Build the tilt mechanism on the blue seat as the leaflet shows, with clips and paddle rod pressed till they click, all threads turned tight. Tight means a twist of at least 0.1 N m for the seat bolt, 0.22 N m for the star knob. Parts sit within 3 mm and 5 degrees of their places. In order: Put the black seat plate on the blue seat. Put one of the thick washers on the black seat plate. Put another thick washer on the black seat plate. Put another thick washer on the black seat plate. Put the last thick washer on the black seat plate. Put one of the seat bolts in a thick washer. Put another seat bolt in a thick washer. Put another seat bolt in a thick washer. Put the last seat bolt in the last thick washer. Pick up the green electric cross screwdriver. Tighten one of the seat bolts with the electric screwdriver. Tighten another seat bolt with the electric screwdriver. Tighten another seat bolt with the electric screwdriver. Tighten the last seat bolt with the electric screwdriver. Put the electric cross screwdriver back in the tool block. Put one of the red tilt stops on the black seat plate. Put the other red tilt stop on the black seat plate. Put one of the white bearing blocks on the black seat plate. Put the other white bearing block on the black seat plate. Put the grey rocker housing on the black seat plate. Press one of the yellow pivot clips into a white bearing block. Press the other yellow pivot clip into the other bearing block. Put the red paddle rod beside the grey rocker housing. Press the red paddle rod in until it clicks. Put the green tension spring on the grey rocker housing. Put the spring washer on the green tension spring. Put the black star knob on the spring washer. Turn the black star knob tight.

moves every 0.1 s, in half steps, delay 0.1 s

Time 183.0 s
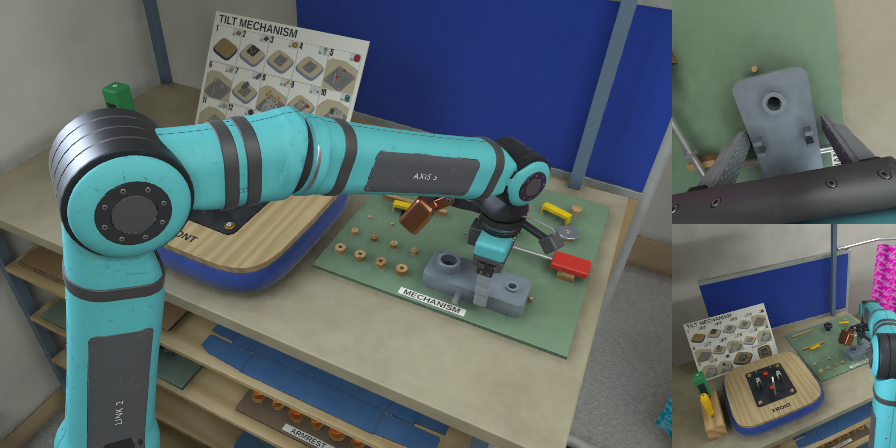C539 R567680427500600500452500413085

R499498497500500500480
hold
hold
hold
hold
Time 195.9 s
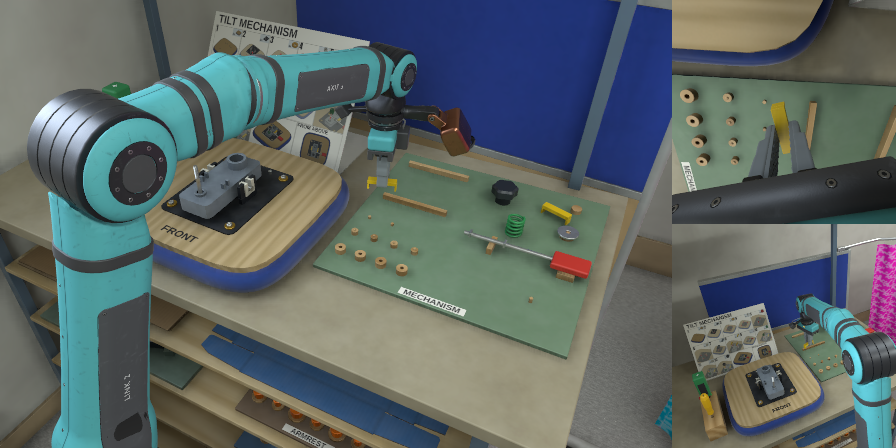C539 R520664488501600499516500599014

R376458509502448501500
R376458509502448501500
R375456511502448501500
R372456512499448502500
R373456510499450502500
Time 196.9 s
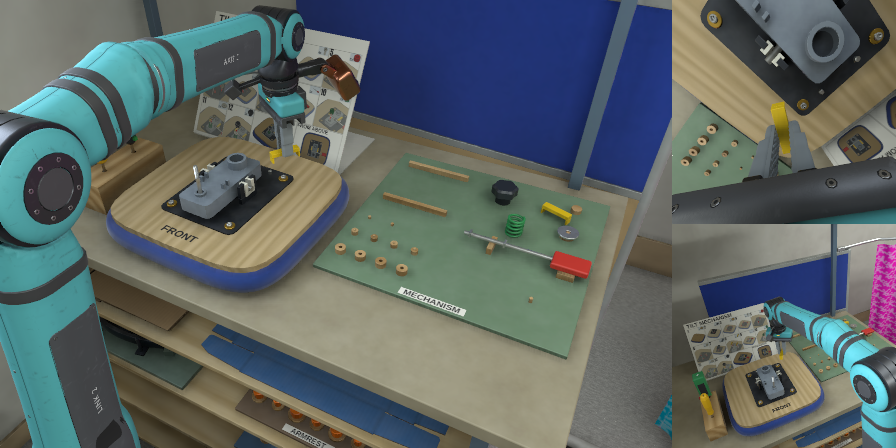C539 R473649492501600500449500586014

R375486511499450502500
R375494511499450502500
R378504510501452503500
R382512510502452501500
R398522507502460501500
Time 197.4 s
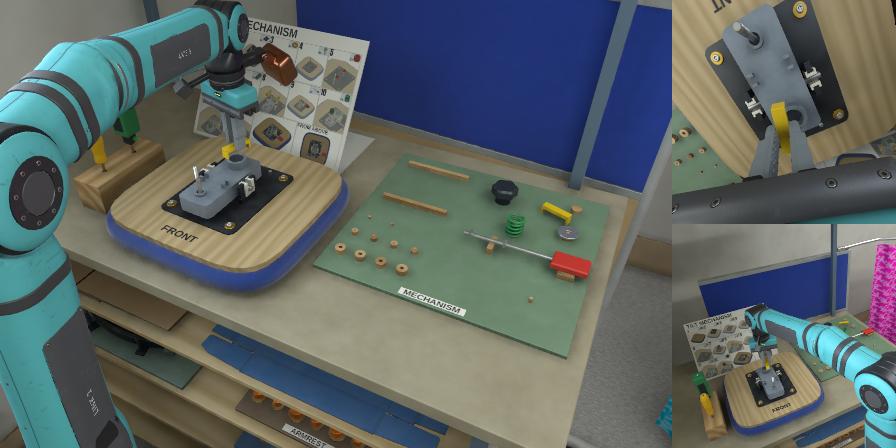C539 R449649495501600500423501564014

R416528506500466500500
R445532504499478502500
R467528502
hold
R494508499502498501500
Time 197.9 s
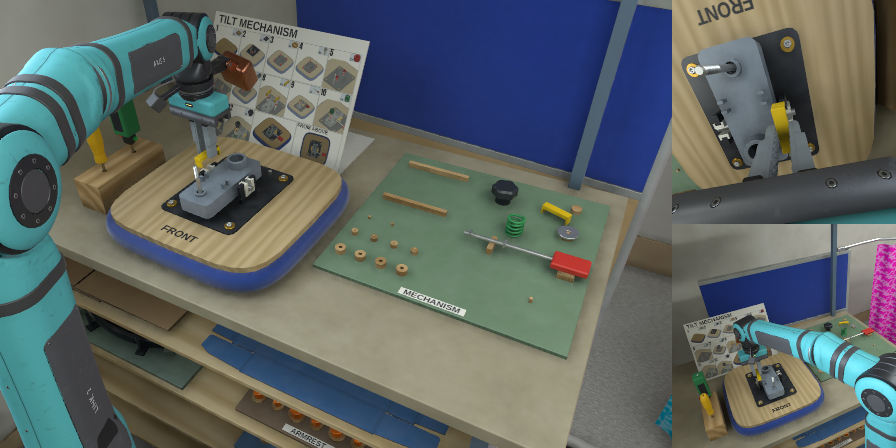C539 R438654496500600499414500551014

R496502498
hold
hold
hold
R499502497
R499508497500498500500
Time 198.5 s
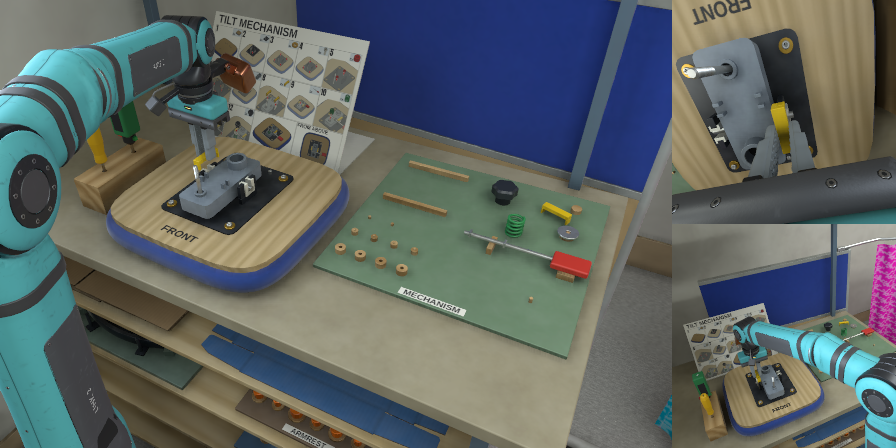C539 R438655496500600500414500551014

R499512497
R498514499
R498512499
R499510497
R499506497
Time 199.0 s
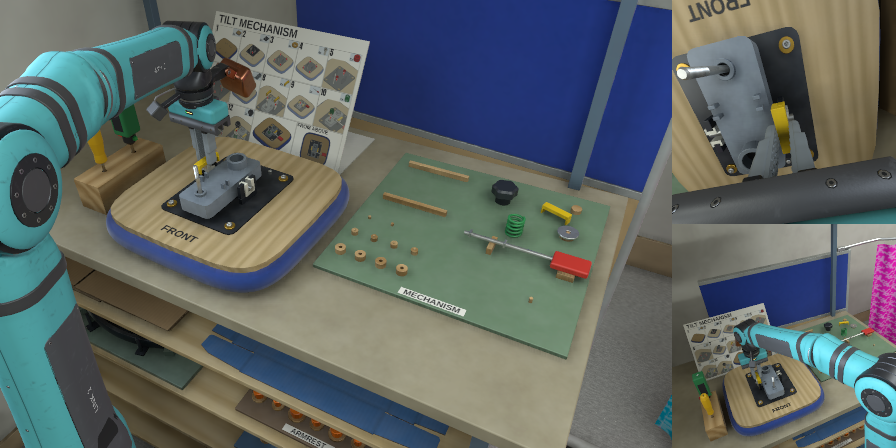C539 R438658496500600500413500550014

hold
hold
hold
R499504497
R499510497
R499518497
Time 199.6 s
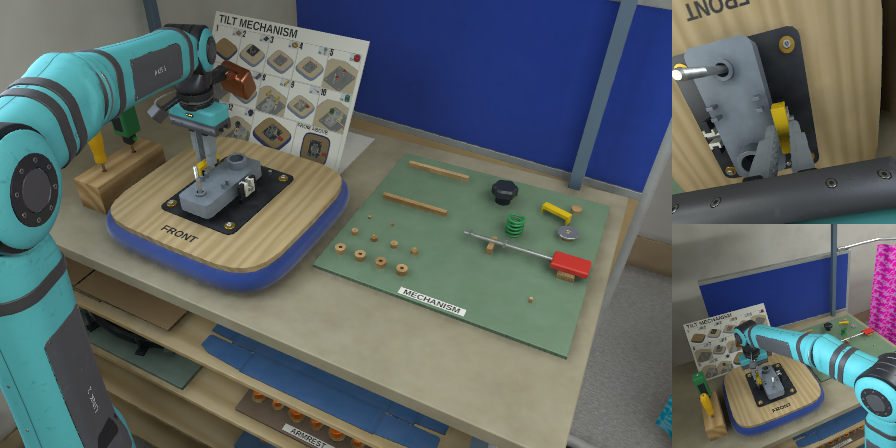C539 R438659496500600500413500550014

R498522499
R498522499
R499520497
R499520497
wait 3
R501508498
R501498498
R501496498
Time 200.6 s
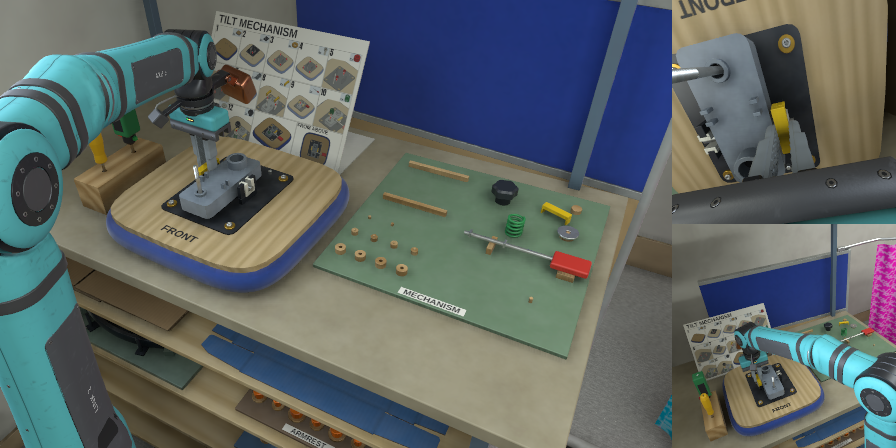C539 R438661496500600500413500550014

hold
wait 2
R499496497500500500510
R499496497500500500508
hold
R499496497
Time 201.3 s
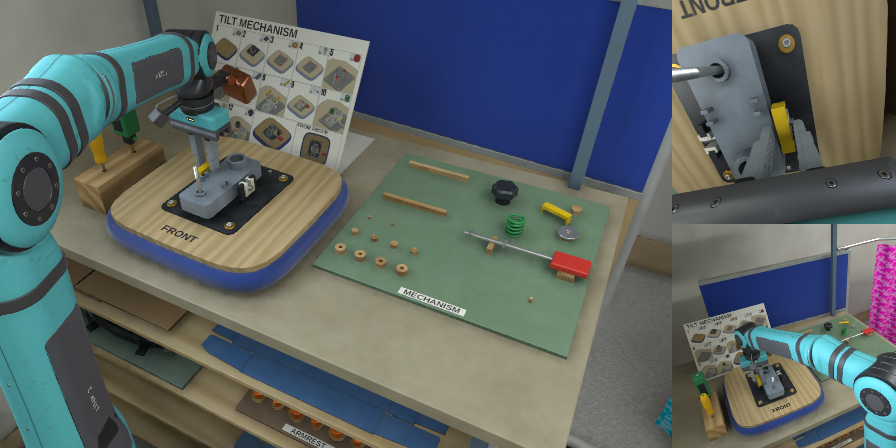C539 R438661496500600500413500550022

R499490497
R499482497
R504468497
R514452496500498500500
R534444496500494500500
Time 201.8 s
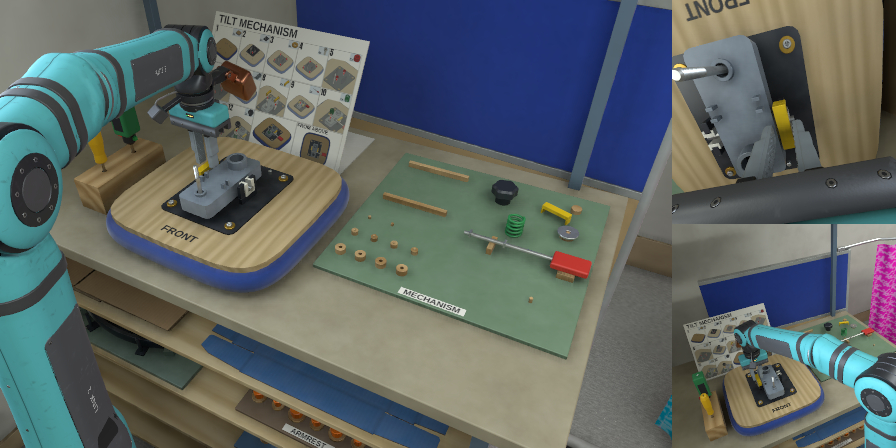C539 R438657496500600500413500550022

R561444493500488500500
R591458488500482500500
R620476486500476500500
R639494483501470498506
R651506483501468498500
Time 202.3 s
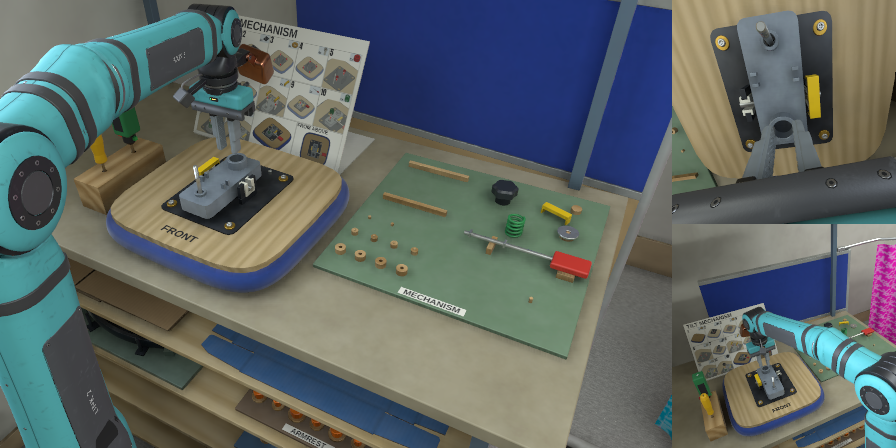C539 R452650494499600500409500541022

R654512482501468498500
R657514481501468498500
R657516481501468498500
R657518481499468497500
R655518480498468499500
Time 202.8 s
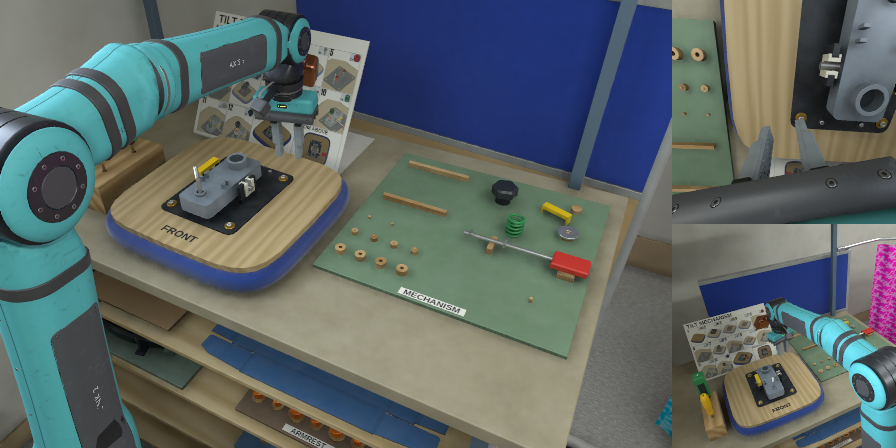C539 R485653491500600500402500518028

R654518482498468499500
R654520482500468500500
R654520482501468498500
R655518480501468498500
R655518480501470498500
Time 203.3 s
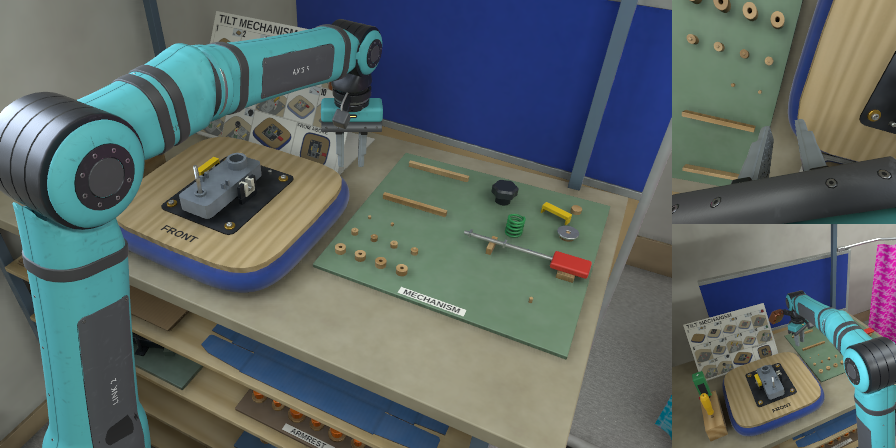C539 R515657489499600500400499497028

R655518480501470498500
R656520483501468498500
R654520482499468497500
R654520482499468497500
R654518482498468499500
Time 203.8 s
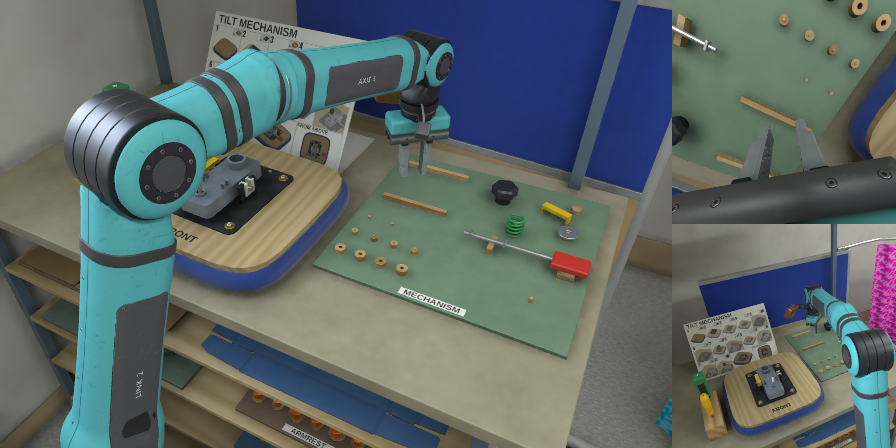C539 R545662486500600500403500476028

R655518480500468500500
R657520481500468500500
R655520480501468498500
R654520482501468498500
R654518482499470497500
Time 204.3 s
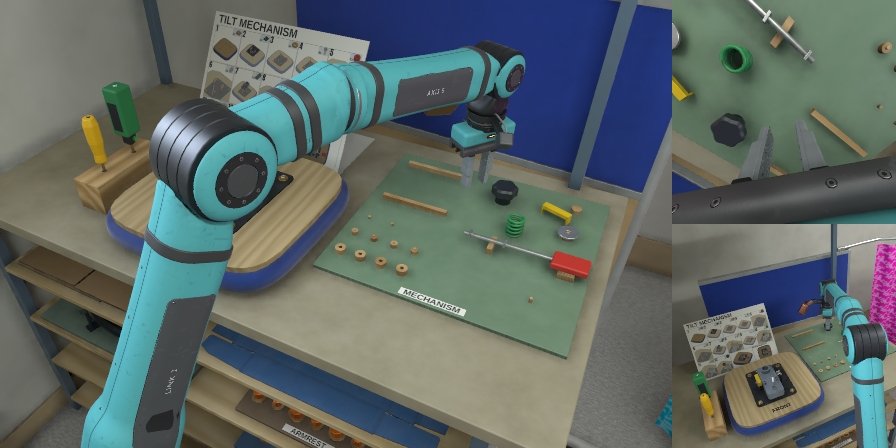C539 R575666483500600500410500456028

R654520482499470497500
R653520484498470499500
R642524482500472500500
R622526485500474500500
R595526486501480498500
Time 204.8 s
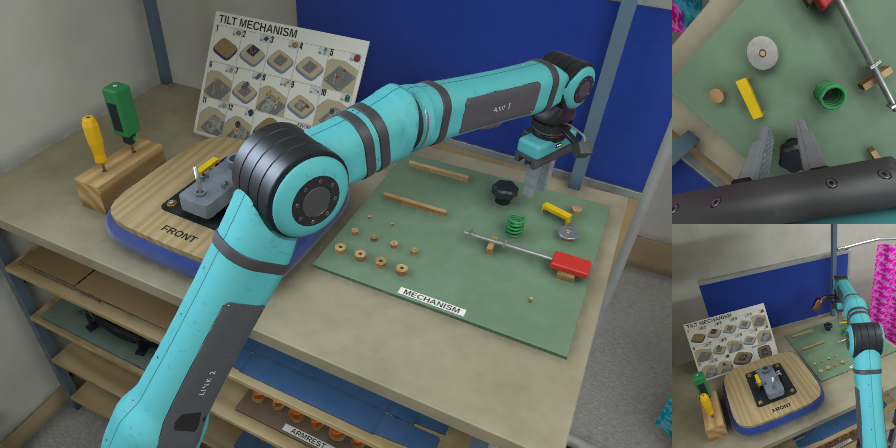C539 R604670481499600500421499439028

R562522491501486498500
R536516493
hold
hold
R501500498
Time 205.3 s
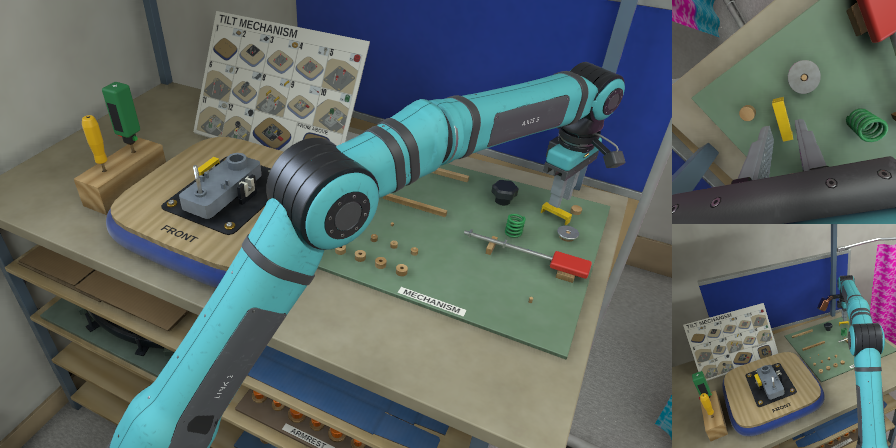C539 R612674480500600500425500434028

hold
hold
R498506499
R498514499500498500500
R498524499
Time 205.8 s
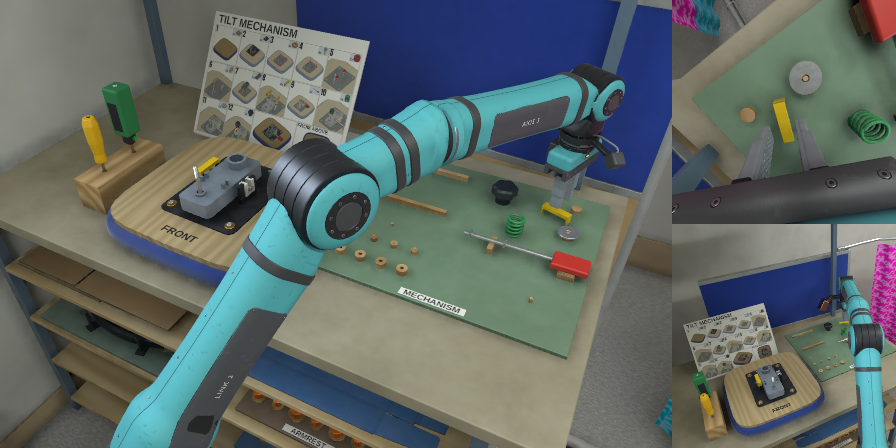C539 R613675480500600500425500434028

R498530499
R498528499
R498522499
hold
hold
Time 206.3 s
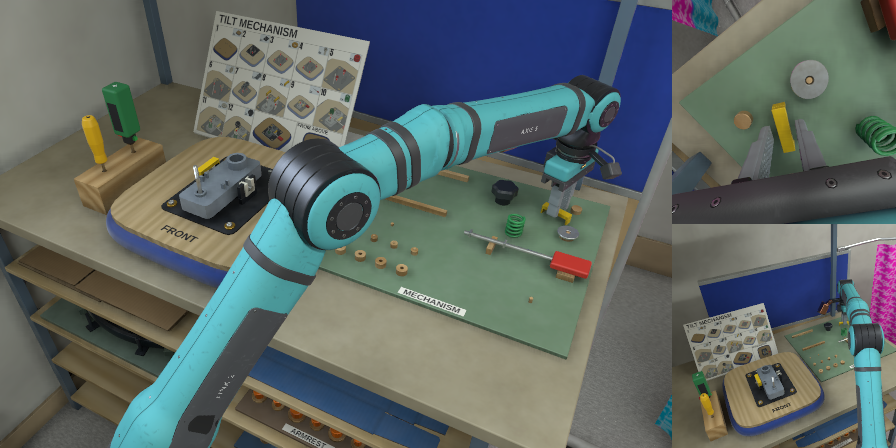C539 R613681480500600500425500434028

R499498497
R499496497500500500480
hold
hold
hold
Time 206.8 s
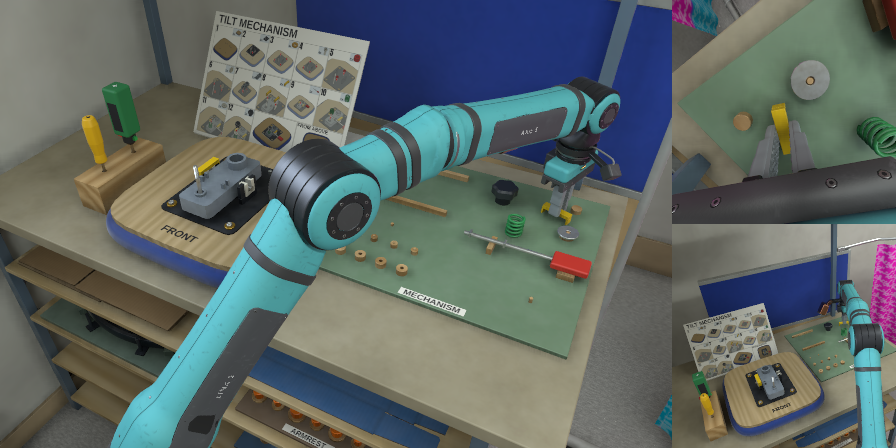C539 R613681480500600500425500434014

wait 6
R496486498
R489474499
R475452500500504500500
R457436499500510500500
R429424500500518500500
R402422500500524500500
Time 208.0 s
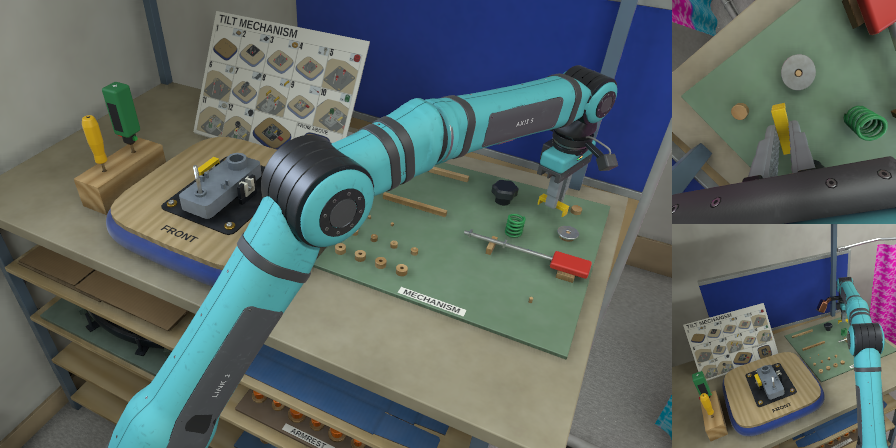C539 R607673480500600500423500437014

R376432500500528500500
R360446501500532500500
R350462502500534500500
R346472502500536500500
R343476503502536501500
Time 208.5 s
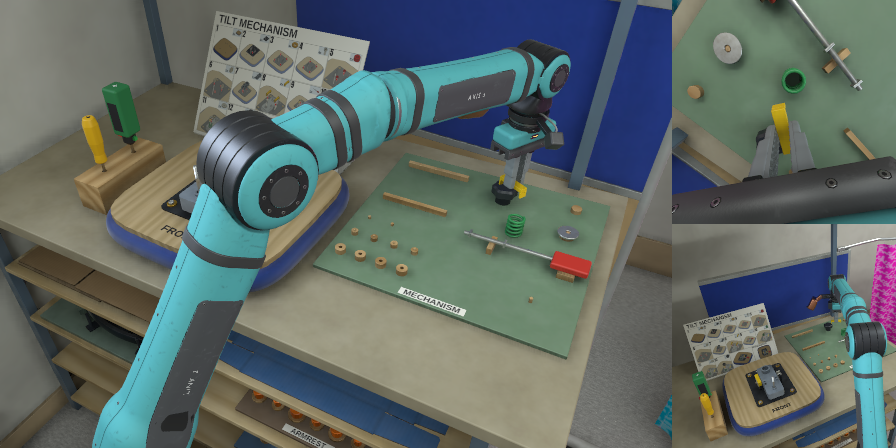C539 R582663481500600499411500454014

R341478502502536501500
R341480502502536501500
R341480502500536500500
R341480502500536500500
R341480502500536500500
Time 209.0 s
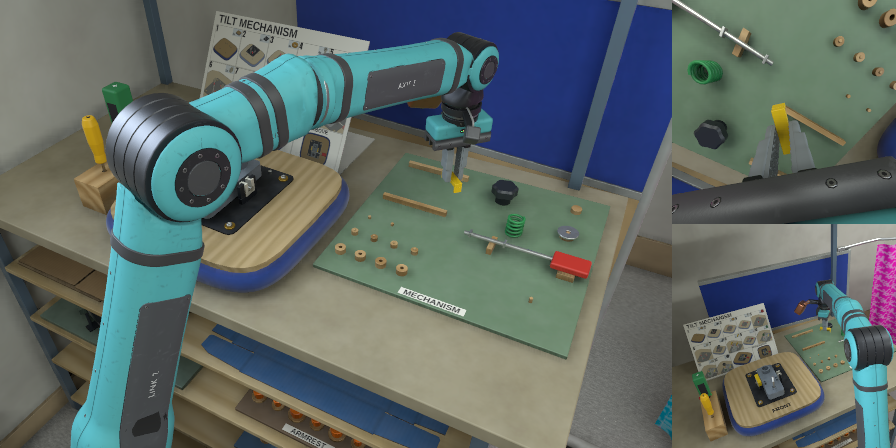C539 R552660481501600500403501477014

R341480502502536501500
R341480502502536501500
R341480502502536501500
R341480502502538501500
R341482502499538502500
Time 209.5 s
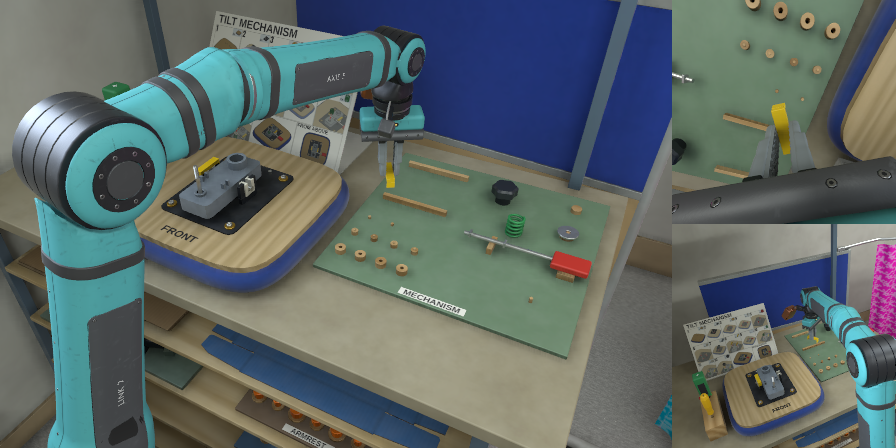C539 R521656482501600500400501501014

R341482502499536502500
R341482502499536502500
R343480503502536501500
R341480502502536501500
R341482502502536501500
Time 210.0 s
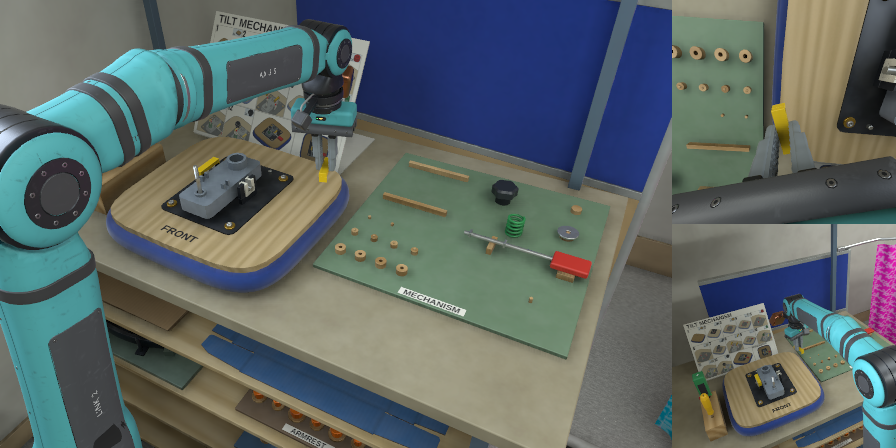C539 R491653482501600500403501526014

R343484503502536501500
R350488502500534500500
R369496501499530502500
R393504500499526502500
R425512500501518503500
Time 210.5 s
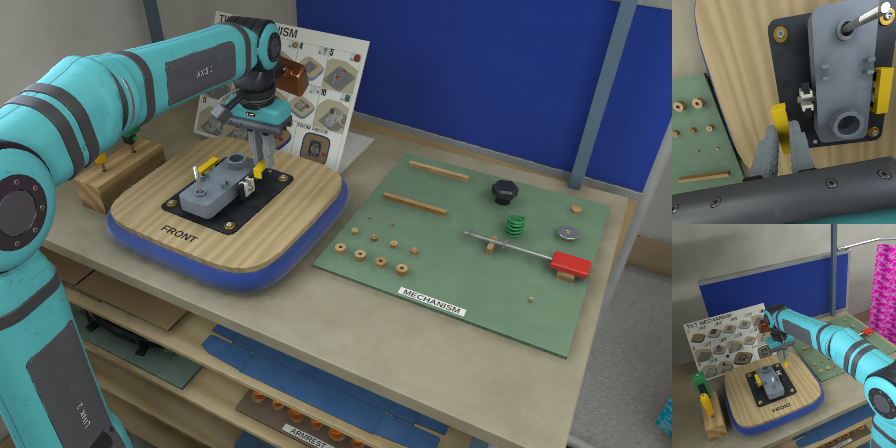C539 R464652483501600500411501546014

R453516499
R476512498
R489506499500502500500
hold
hold
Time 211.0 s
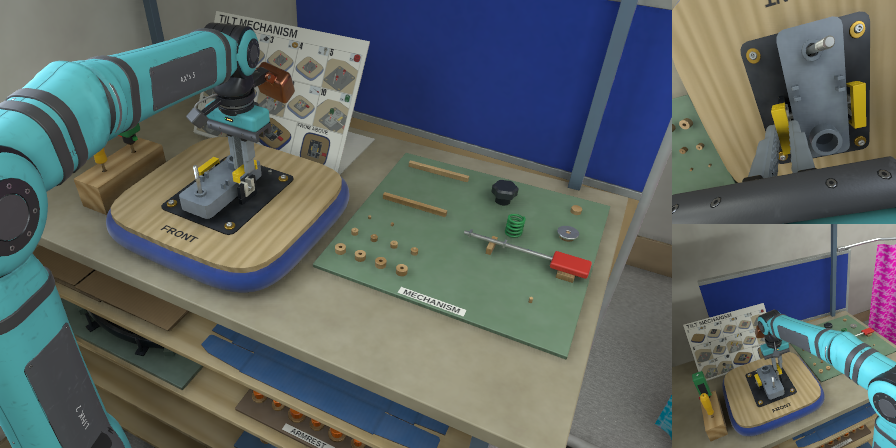C539 R458654483500600500414500551014

hold
R498502499
R500508500
R500514500
R498516499
R499514497
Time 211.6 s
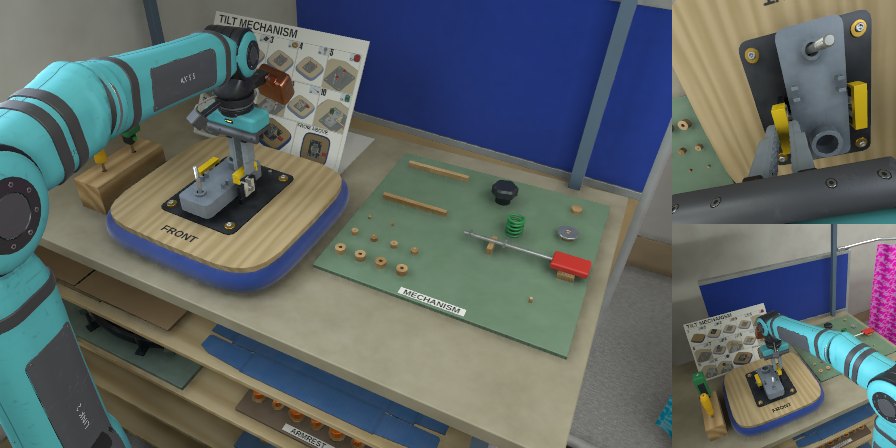C539 R458656483500600500414500551014

R497512496
hold
hold
hold
hold
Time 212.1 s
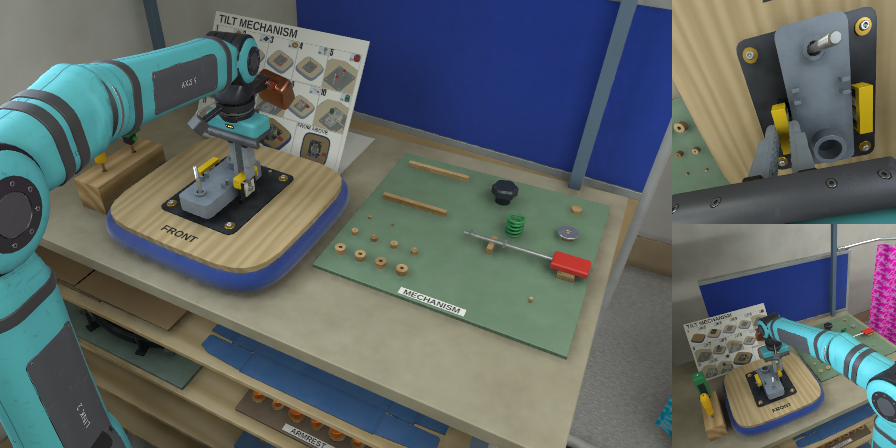C539 R458658483500600499414500551014

R499502497
R499510497
R500518500
R500522500
R498522499
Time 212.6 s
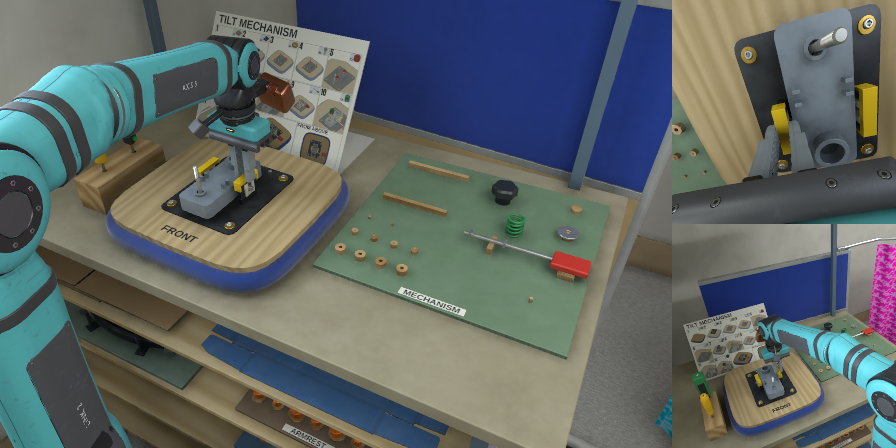C539 R458661483500600499414500551014

R499522497
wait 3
R500508500
R500496500
R500494500
hold
hold
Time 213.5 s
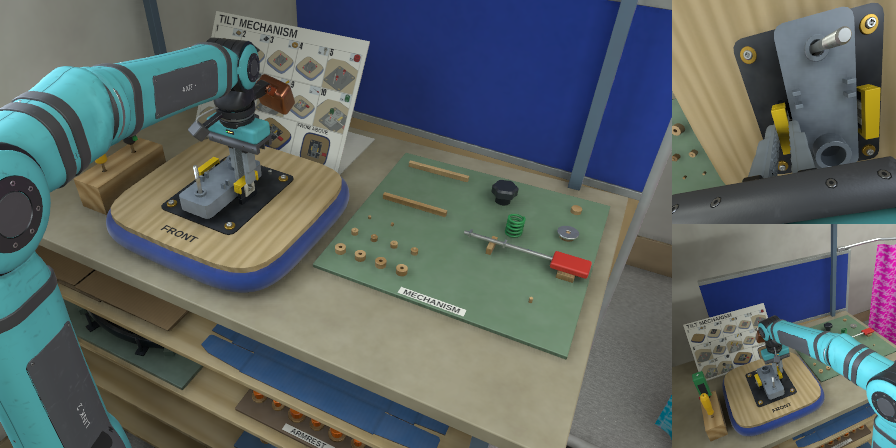C539 R458661483500600500414501551014

hold
R500494500500500500510
R500494500500500500508
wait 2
R497496496
R497488496
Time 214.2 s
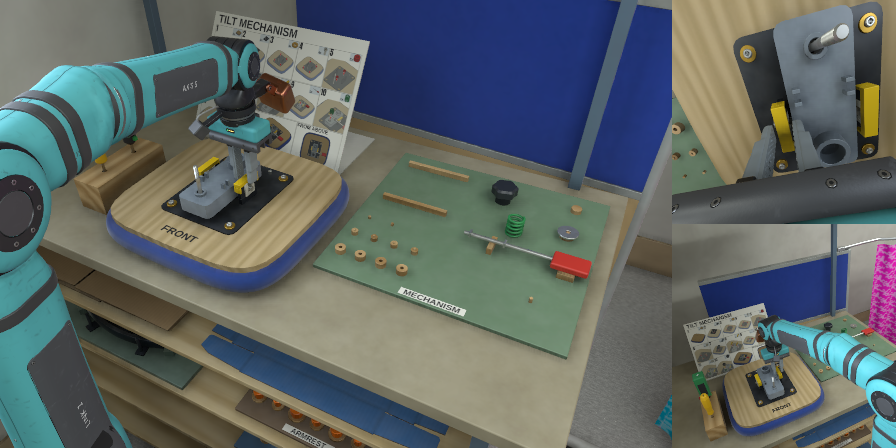C539 R458660484500600500414501551022

R500478496
R512466495500504500500
R527458492502510501500
R553460486502522501500
R578470479500532500500
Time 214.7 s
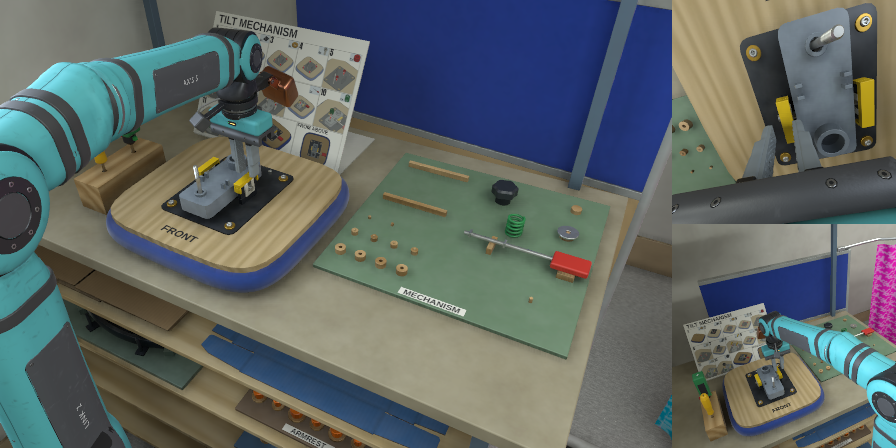C539 R461655483500600500416500554022

R604486473500540500500
R621502471500546500500
R632512468500550500500
R636518465498554499500
R637520466499554497500
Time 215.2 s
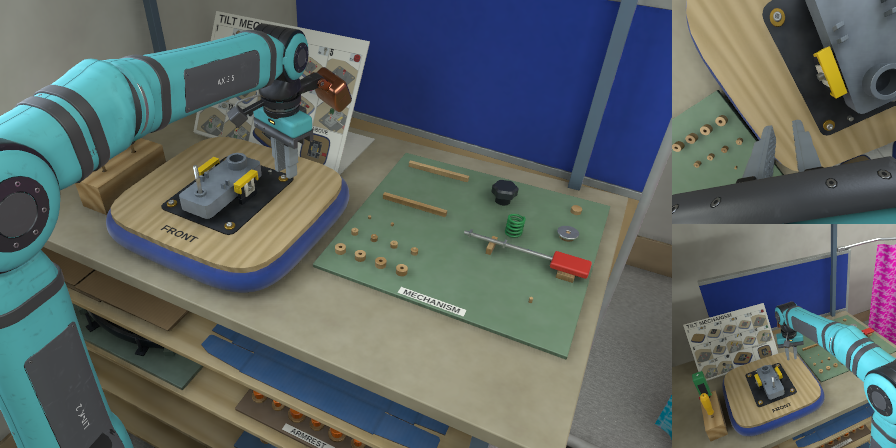C539 R484655478499600500436499577022

R637522466499554497500
R637520466499554497500
R638522464499554497500
R640520465499554497500
R638522464501552498500
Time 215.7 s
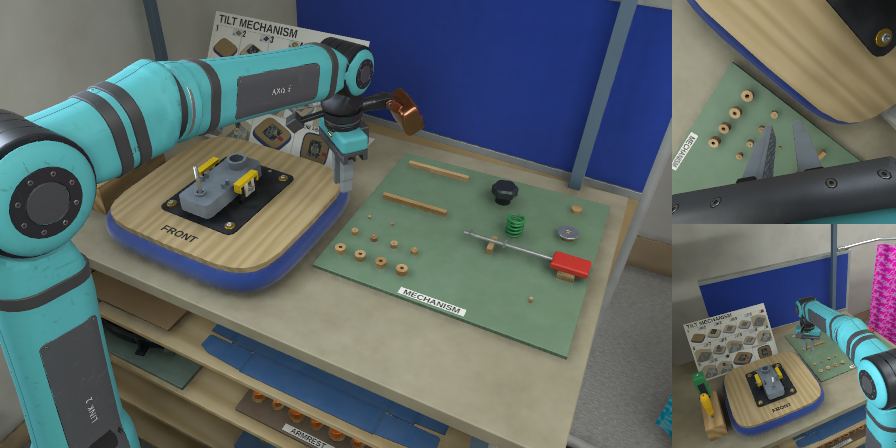C539 R508659472500600500464500593022

R639520467500552500500
R637520466500554500500
R639520467498554499500
R638520464499554497500
R638520464499552497500
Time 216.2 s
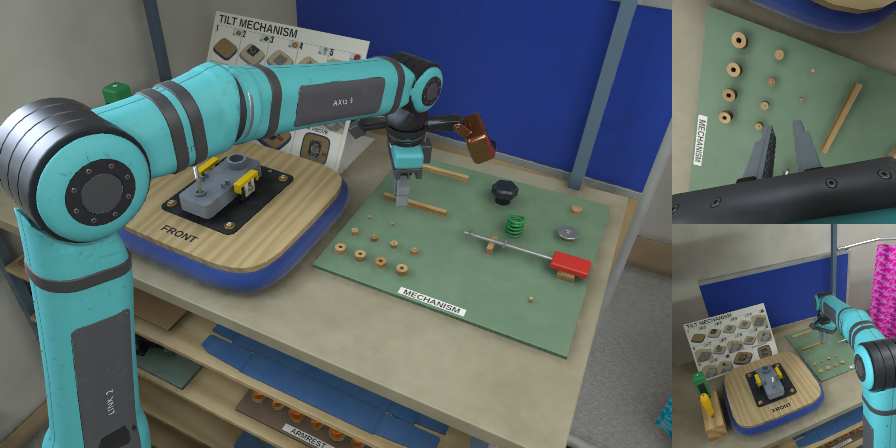C539 R534663467499600500499500600022

R637522466499552497500
R637522466500552500500
R632524468500552500500
R618526469500546500500
R599526474498538499500
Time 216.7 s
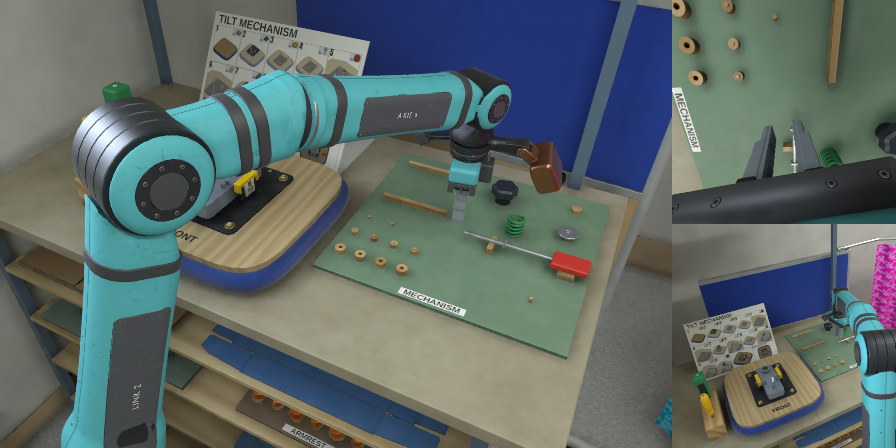C539 R561668461499600500534500594022

R570524481499528497500
R543522487499518497500
R522514494
hold
hold
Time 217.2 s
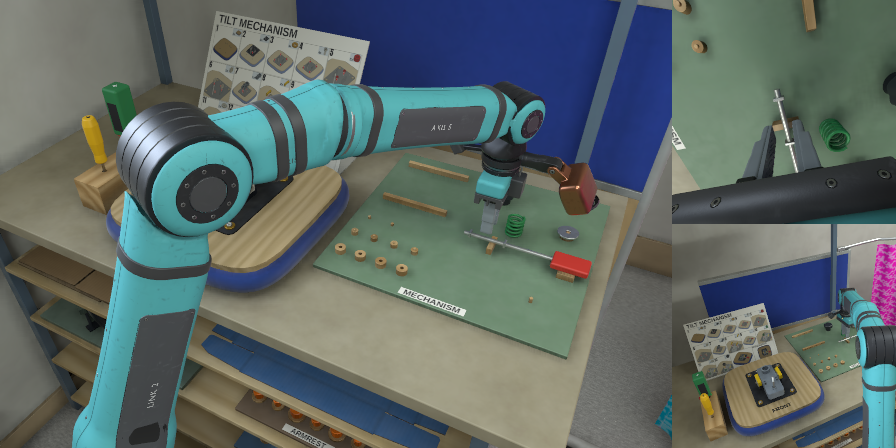C539 R573672458500600500548500588022

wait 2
R499506497
R499516497
R499530497
R499536497
R497534496
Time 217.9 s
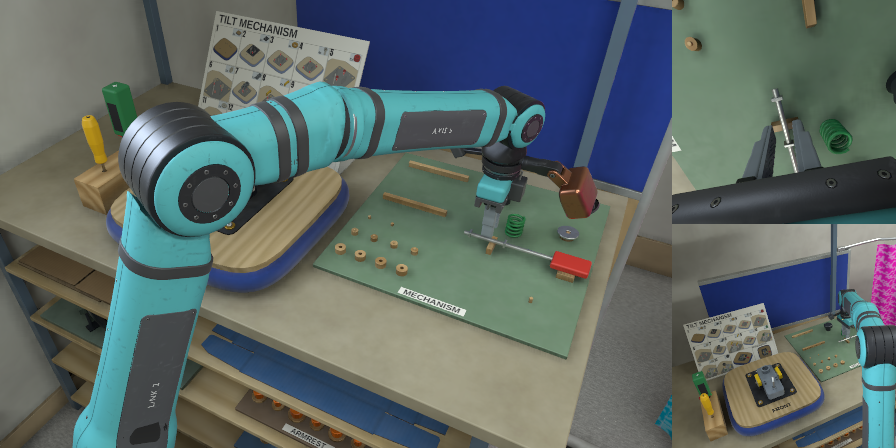C539 R573676458500600500548500587022

R497526496
hold
hold
hold
R500498500500500500478
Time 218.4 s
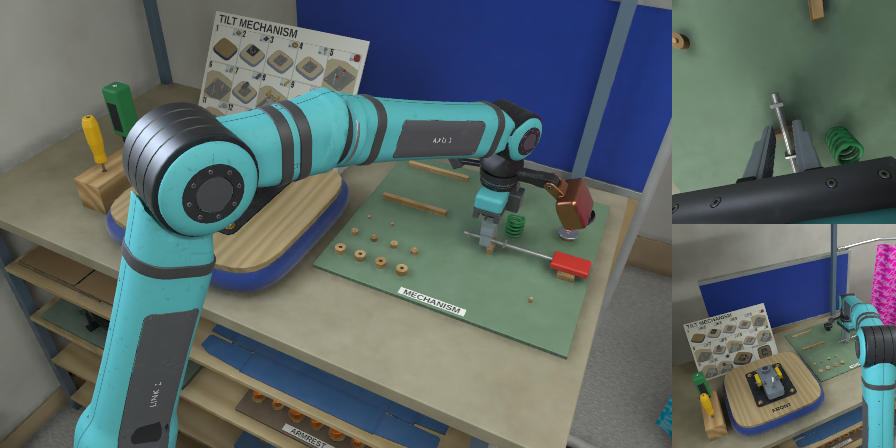C539 R573680458500600500548500588022

hold
hold
hold
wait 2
R495490497
R489480499
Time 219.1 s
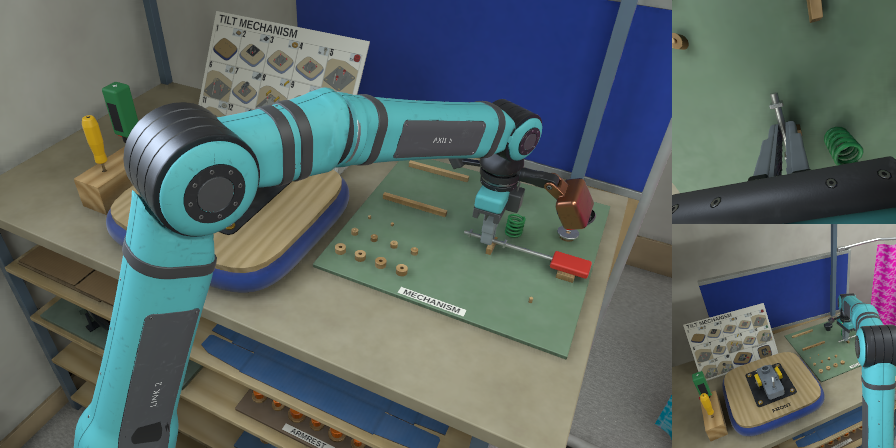C539 R573680458500600500548500587007

R471466502
R448456508
R417450514
R389450519
R368454523
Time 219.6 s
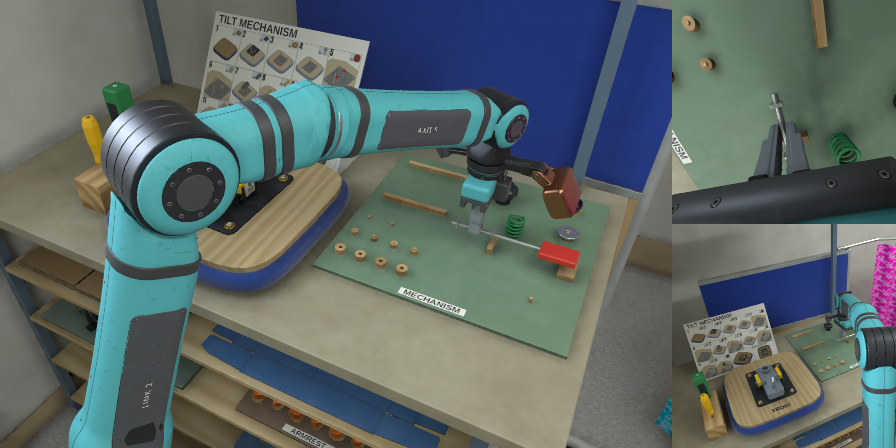C539 R562673460500600500548500587007

R356458525
R351460525
R349462526
R349462526500502500500
R349462526
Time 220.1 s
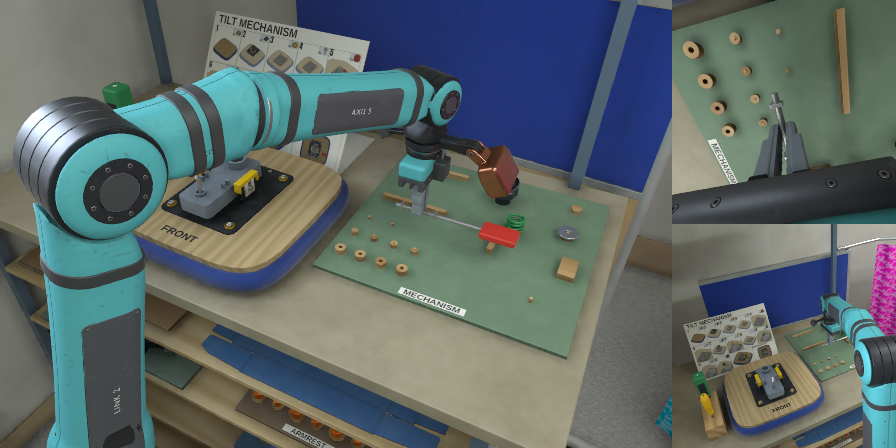C539 R535666465501600500549500587007

R349462526
R349462526
R349462526
R349462526
R349462526
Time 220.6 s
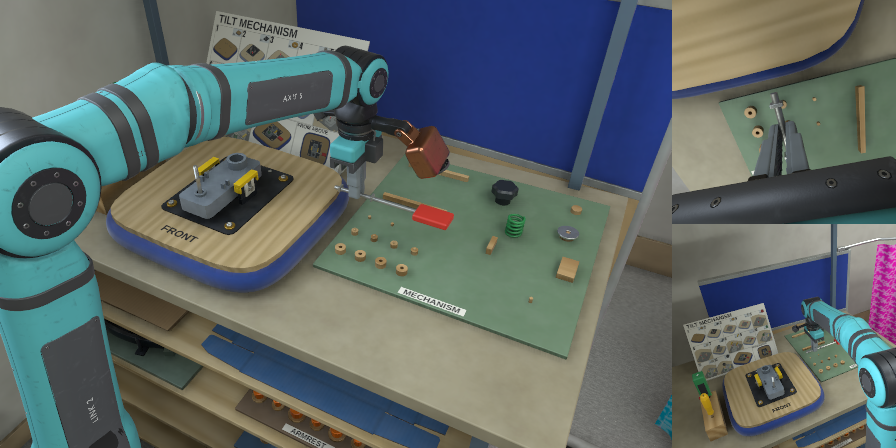C539 R509660470501600500549500587007

R348462528
R348462528
R348464528501502503500
R349468526
R348474528
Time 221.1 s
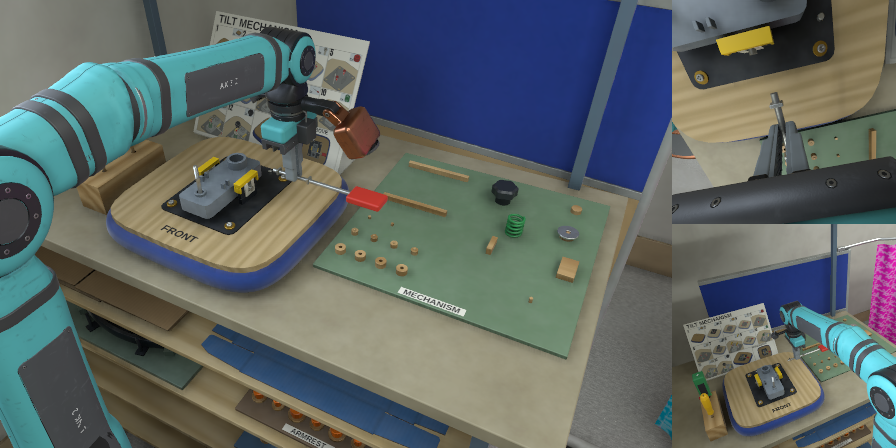C539 R477653476501600500550500587007

R348484528
R350494527500500500500
R367506522
R387514518
R420518513
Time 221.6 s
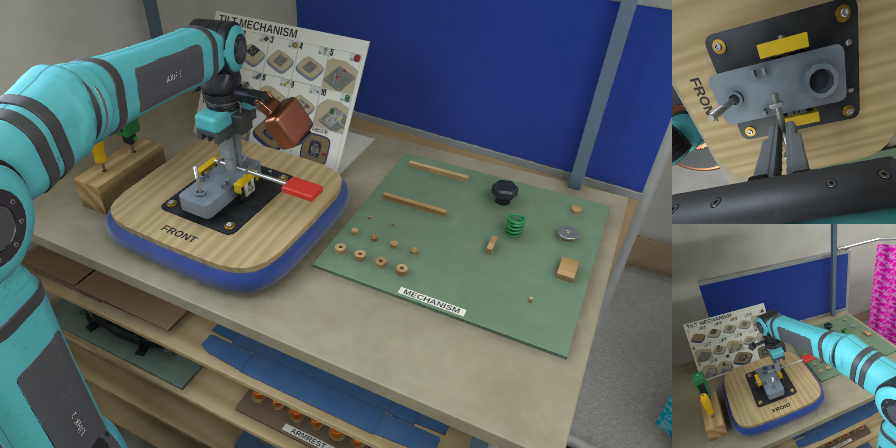C539 R452652480501600500550500586007

R448516508
R472510505
hold
hold
hold
